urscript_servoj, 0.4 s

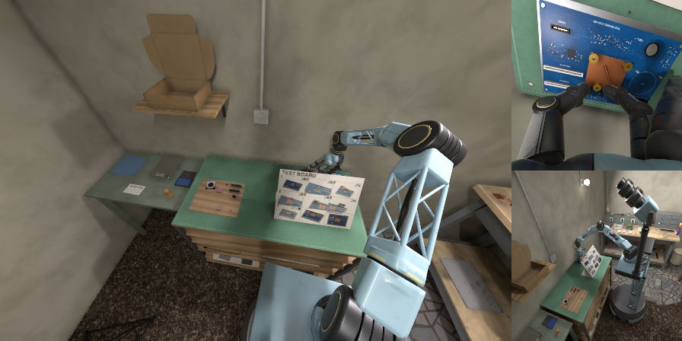R joints 21 63 32 76 -36 52 -88, 865 -41 892, -1 1 -100, -29 96 1, 22, tips 0 -23 176, 30 121 160, 0 21 178, -30 122 160. Torso joints 591. Base. Head 15 48. Camera 17 223 1741, 65 17 -74, 26 -97 0
servoj([0.3740, 1.0937, 0.5595, 1.3273, -0.6358, 0.9052, -1.5275])
rq_move(219)
set_thumb([0.000, -0.023, 0.176])
set_index([0.030, 0.121, 0.160])
set_middle([0.000, 0.021, 0.178])
set_ring([-0.030, 0.122, 0.160])
set_torso([0.591])
set_base([0.000, 0.000, 0.0000])
set_head([0.2601, 0.8362])

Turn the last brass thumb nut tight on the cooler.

servoj([0.4435, 1.1422, 0.6981, 1.3245, -0.7880, 0.9610, -2.2134])
set_index([0.030, 0.125, 0.157])
set_ring([-0.030, 0.126, 0.157])
